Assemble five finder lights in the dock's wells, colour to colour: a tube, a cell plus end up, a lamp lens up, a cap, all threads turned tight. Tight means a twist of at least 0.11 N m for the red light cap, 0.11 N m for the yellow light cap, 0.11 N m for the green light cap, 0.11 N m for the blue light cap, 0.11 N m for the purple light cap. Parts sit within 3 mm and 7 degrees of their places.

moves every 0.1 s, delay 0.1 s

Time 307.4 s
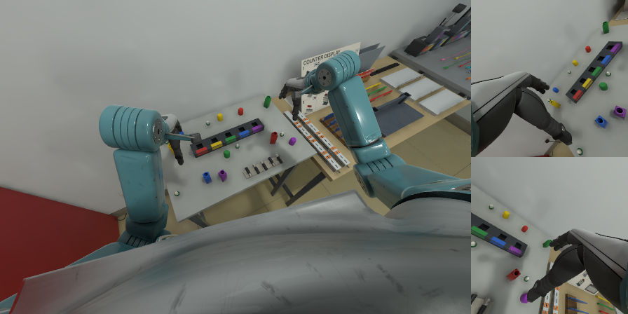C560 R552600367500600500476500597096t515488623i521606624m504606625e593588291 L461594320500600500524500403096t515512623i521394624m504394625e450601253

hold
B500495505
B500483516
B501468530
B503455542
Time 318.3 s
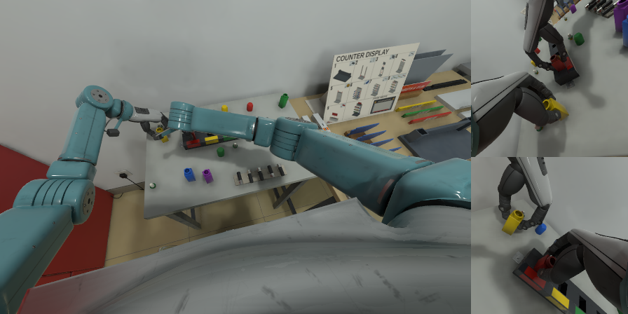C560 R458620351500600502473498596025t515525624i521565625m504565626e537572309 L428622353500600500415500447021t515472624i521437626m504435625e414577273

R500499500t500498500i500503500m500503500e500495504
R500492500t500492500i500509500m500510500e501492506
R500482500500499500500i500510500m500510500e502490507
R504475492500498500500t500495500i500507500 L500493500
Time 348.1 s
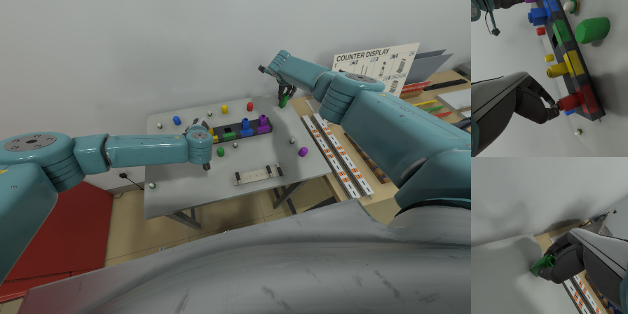C560 R560621404501600500576499564021t516528624i521565625m504564626e567555322 L460612350429556543448498415002t515466624i516442625m507455563e417559286

R485479488500471500500e552490494 L500500500500501500500t500501500i500499500
R475478482499464501500 Lt500502500i500499500
R467476476499458501500 L499499500t500502500i500498500
R462475473499455500500 L500498500t500503500i500497500
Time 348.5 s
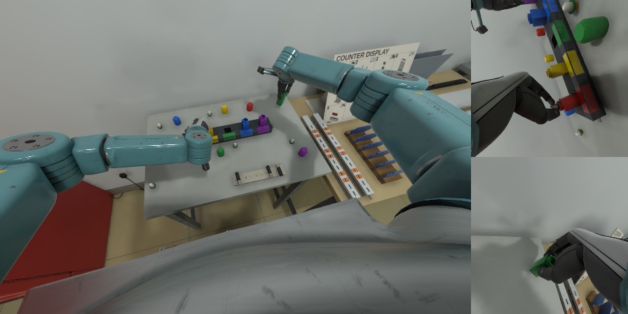C560 R552613399501600500544499590021t516528624i521565625m504564626e587551319 L460612350429556543447498415005t515468624i516441625m507455563e417559286

R458475471500454500500 L498492501498499496500t500508500i499491500m500502503
R455476469500453501500e520487494 L495484503494497490500t500513500i499486500m500500504
R454478468499453501500e512486497 L486476507488496479500t500515500i499484500m500501507
R454481468499453500500 L476473511482496468500m500500506
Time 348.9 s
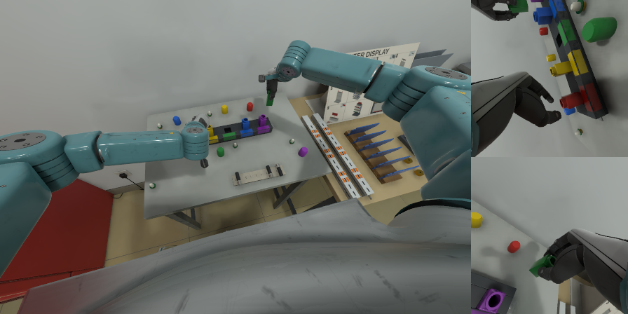C560 R535603387501600501479499598021t516528624i521565625m504564625e596546316 L459608351434565538449498414020t515478624i515429625m507455567e411555285

R453484469499453500500 L469473514480496462500i500494500m500500505
R453487469499453501500 L467476515479495460500t500502500m500500504
R454491470499453501500 L472481514482495463500
R456497471500453501500 L481488510486496469500
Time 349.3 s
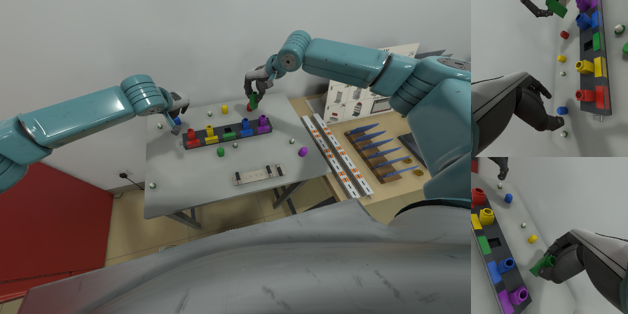C560 R516597374501600501423500564021t516528624i521565625m504564625e593545318 L448599356477597511454499411032t515486624i515421625m507456573e396549277

R458506472500453501500 L490495505492498480500
R461516473499454501500 L496498502
R469525479499459501500 L500500500499500498500
R479533486500466501500
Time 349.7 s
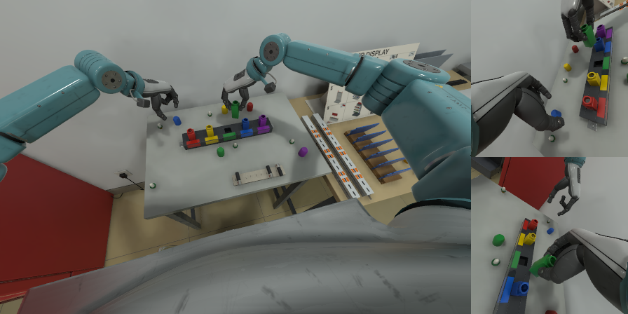C560 R499601362500600500400500502021t516528624i521565625m504564626e578551321 L445596357500600501456501410032t515486624i515421625m507456574e394549275

R489530493500477500500e472513502
R496521497501487500500e484507501 Le499496501
R499510500501495500500
hold
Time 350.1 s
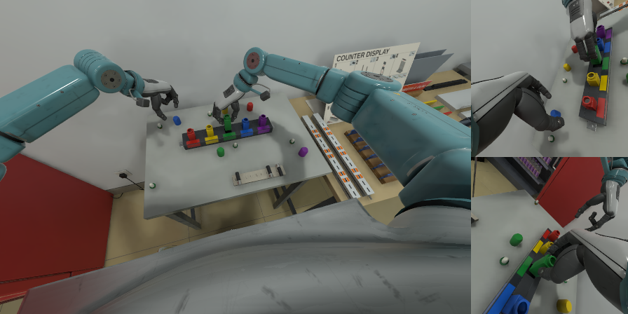C560 R495612359499600501404499474021t516528624i521565625m504564626e570555322 L445596357500600500456500410032t515486624i515421625m507456574e394548275

R500500500
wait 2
Li500499500
Lt500504501i501494501m499500507
Lt500513501i504485501m498492527
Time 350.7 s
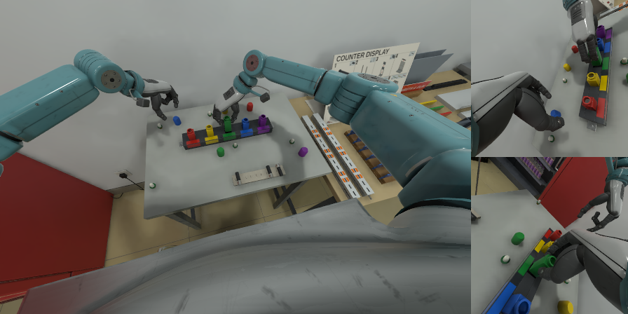C560 R495612359499600501404499473021t516528624i521565625m504564626e570555322 L445596357500600500456500410034t515487624i515419626m506456576e394548275

Lt500520500i506480500m499466546
Lt500521498i506483499m500450541
Li505488498m502454521
Lm502471503
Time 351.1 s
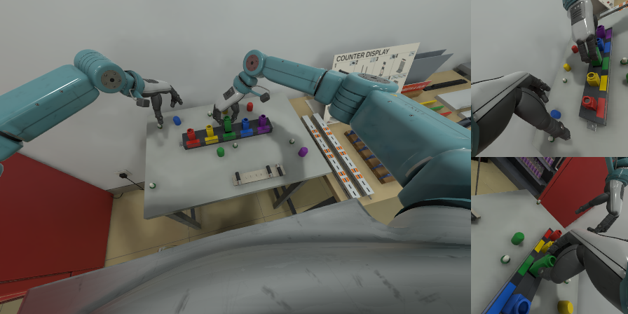C560 R495612359499600501404499474021t516528624i521565625m504564626e570555322 L445596357500600500456500410092t515510624i522396625m506410626e394548275

Lm501483499
Lm500491500
R500501500500499500500t500514496i500491497 L498501500t500497501i500507501m500507500
R501502500500497502500 L495504502501499500500t500491501i500513501m500512500
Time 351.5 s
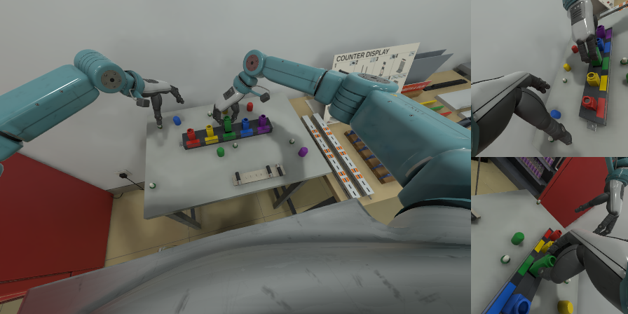C560 R495612359499600501404499472021t516528624i521564625m504564625e570555322 L445597357500600500456500410095t515510624i523399625m506400625e394548275

R501504500500496503500 L490508504501497500500t500489501i500514501m500512500
R501507501 L486511506501496499500t500488500i500512500m500511500
R500508500500499500500 L482514508502497499500t500489500i500512500m500512500
R500510500 L479517509502497499500t500488500i500511500m500512500
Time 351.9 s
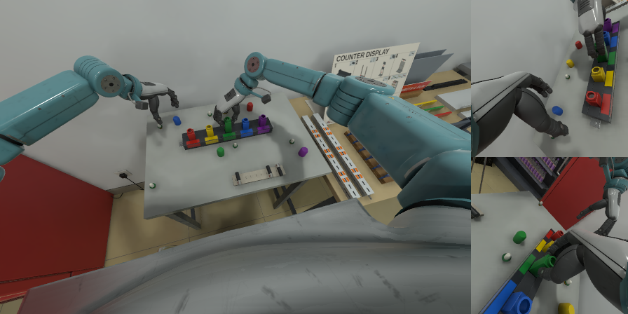C560 R495615359497600501405497470021t515528624i521564625m504564625e569557321 L440601360501600502460502408068t515497624i523414625m506414625e393550274

R500511500 L478518510502496499500t500488500i500511500m500512500
R500511500 L478518510502496499500t500489500i500512500m500512500
R500509500 L478519510502497500500t500490500i500511500m500510500
R500507500 L478520510503497500500t500490500i500505500m500505500
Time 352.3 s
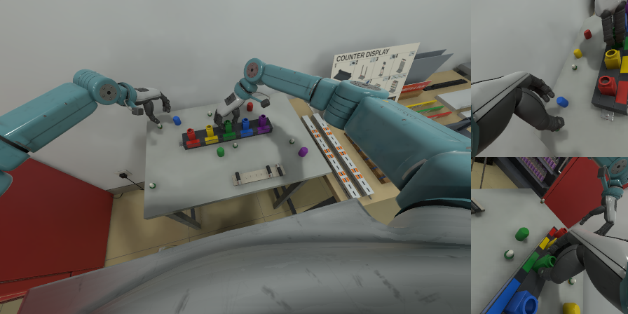C560 R495619359497600501405497470021t515528624i521564625m504564625e568559321 L430609364502600505465505407039t515483625i523429626m506429625e394554273

R500504500 L479520509503497500500t500500499m500501500
R500502500 L479520509502497499500t501495499i500504499m500504499
L481519509502497499500t500498500i500501500m500502500
L484518507502497500500t500496500m500501500
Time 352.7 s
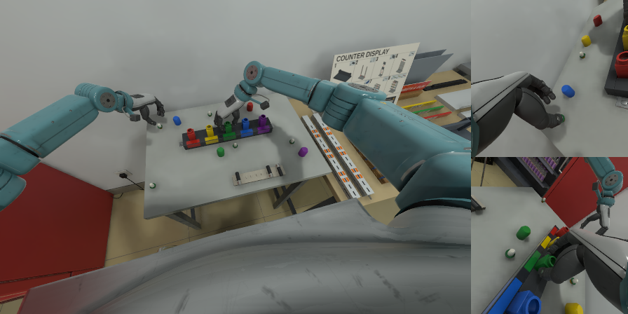C560 R495620359497600501405497469021t515528624i521564625m504564625e567559320 L422617368503600508469509405030t515477624i523433625m506432625e396558273

L488516505502497500500t500499500i500501500m500501500
L492513503501497500500t500493499i500504499m500503499
L496508502t500499500i501500500m500499500
L498504501i500498500
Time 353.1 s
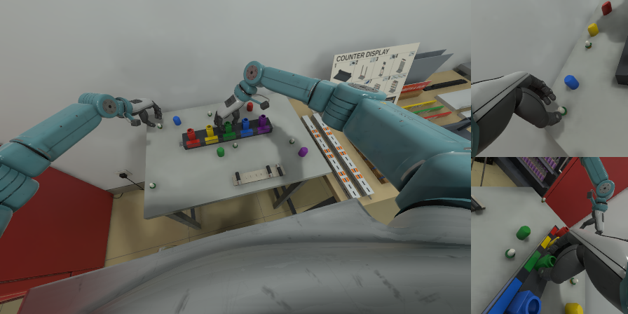C560 R495620359497600501405497469021t515528624i521564625m504564625e567559320 L418622370503599510472510404024t515473624i524434625m506434625e398560273

hold
Li500499500
hold
Lm500501500
L501505500501500500500t500496500i500504500m500504500
L502511499
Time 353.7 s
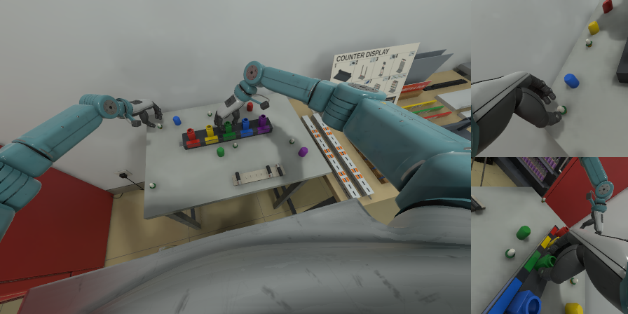C560 R495620359497600501405497469021t515528624i521564625m504564625e567559320 L418623370503599510472511404026t515474624i524433625m506433625e398561273

L502514499i500504500m500504500
L501512500t500497500i500504500m500504500
L500508500t500497500i500504500m500504500
Li500504500m500505500
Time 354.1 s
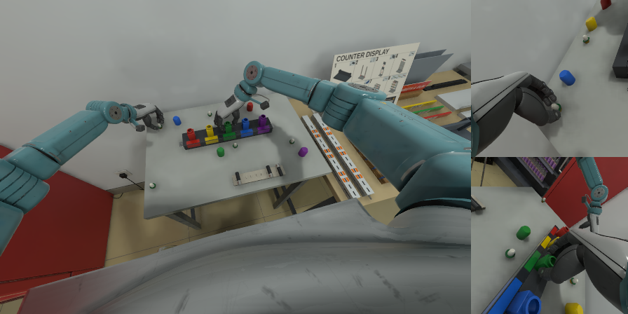C560 R495620359497600501405497469021t515528624i521564625m504564625e567559320 L418628369503599511472511404015t515469624i524439625m506439625e400563273

Lt500497500i500505500m500505500
L501500500t500497500i500504500m500504500
Lt500497500i500503500
Lt500497500
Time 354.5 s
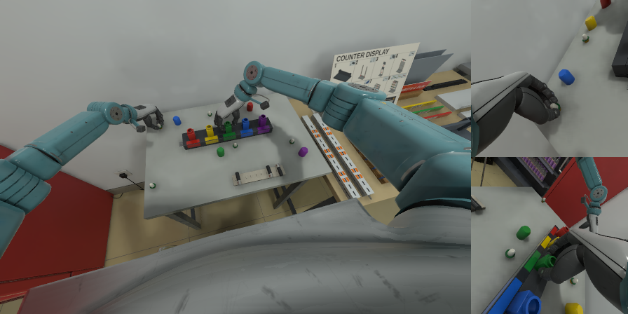C560 R495620359497600501405497469021t515528624i521564625m504564625e567559320 L419628369503599511472511404008t516466624i524443625m506443625e400563273

Lt499497500
Lt500497499i499502499m500502499
Lt501492497i499505498m500505498
Lt502486495i498508497m499508496
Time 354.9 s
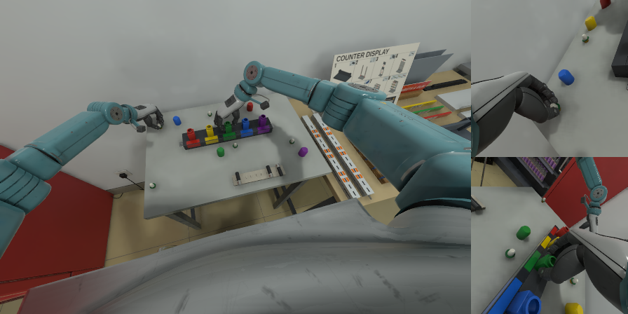C560 R495620359497600501405497469021t515528624i521564625m504564625e567559320 L419628369503599511472511405005t515464624i524444625m506444625e400563273

hold
hold
Rt500510498i500495499m500496498 L500499500500501500500m500505498
R500500500500501500500t500502500i500499500m500499500 L500496500500502499500
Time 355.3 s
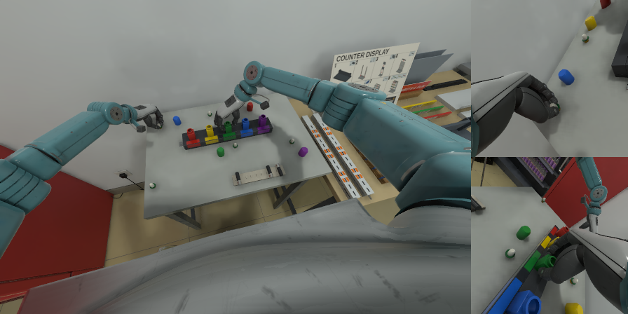C560 R495620359497600501405497469021t515528624i521565625m504564625e567559320 L419628369503599511472511405003t516463623i523444625m506446624e400563273

Rt500499500i500501500m500501500 L503489499500503499500t501487496
Rt500499500i500501500m500501500 L508483496499504498500
R500500500t500498500i500502500m500502500 L519476491499508497500e488488496
R500497500t500498500i500502500m500503500 L530471486498512496500
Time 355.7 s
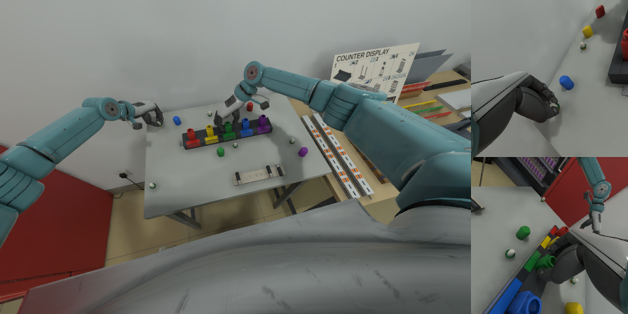C560 R495620359497600501405497470025t515526624i521566625m504566626e568559320 L423621368506599510466511407003t516463624i523444625m506445624e397561272

R500488500t500493500i500507500m500509500 L538469483498514496500
R500477499500499500500t500489500i500512500m500513500 L541471481498514496500
R502467490i500510500 L543473480497514496500
R505462478500500499500e527481502 L545477479497515496500
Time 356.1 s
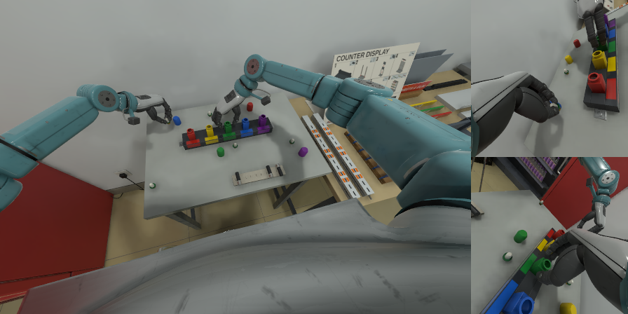C560 R495611358497600501405498470046t515516624i521577625m504578626e571556321 L439609360513599505448511415003t516463624i523444625m506445624e394557271

R507464467499501498500e533480499 L546483480497516495500
R508469461499502498500 L542491481496515495500
R507478464 L529502487497512497500
R506485473499501499500 L516510493498508498500
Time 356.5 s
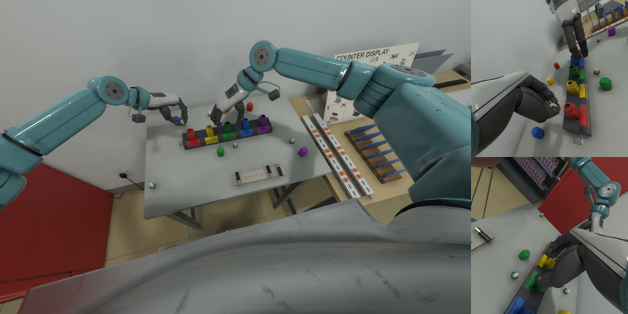C560 R499598342500600501404500472050t515514624i521579625m504579626e584549320 L457606352519598497431511428003t516463624i523444625m506445624e396557274

R503492485 L505509498499504499500
hold
L500500500t500487495i499508497
R500500500
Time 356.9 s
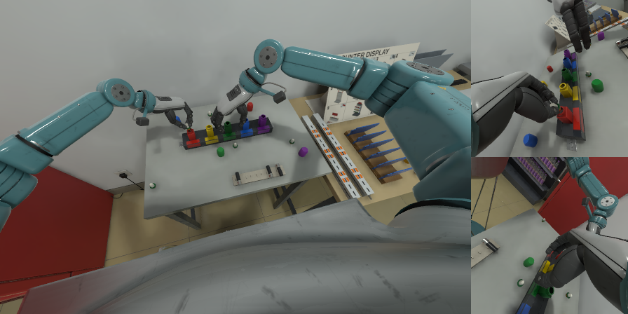C560 R499596340500600500404500472050t515514624i521579625m504579626e586548320 L458607351519598496430511430003t516463624i523444625m506445624e398559274

hold
Rt500499500i500502500m500499499
Rt500494501i499508501m500490495
Rt500484501i497517501m501474480
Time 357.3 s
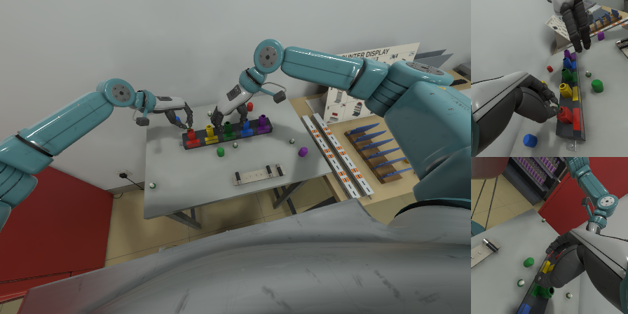C560 R499596340500600500404500472053t515510625i521585626m504572622e586548320 L458607351519598496430511429003t515463623i524445625m506445625e398559274

Rt500478499i495521499m502468462
Rt500481497i495517497m502478458
Rt500488498m501491472
Ri499504499m501499489
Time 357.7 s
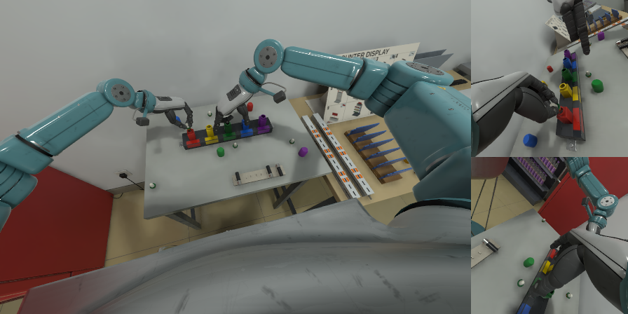C560 R499596340500600500404500472069t515490623i515604624m506544579e586548320 L458607351519598496430511429003t515463623i524445625m506445625e398559274

Rm500499496
Rm500500498
hold
R501502497502501501500t500511502i500495502 L500502500499500499500
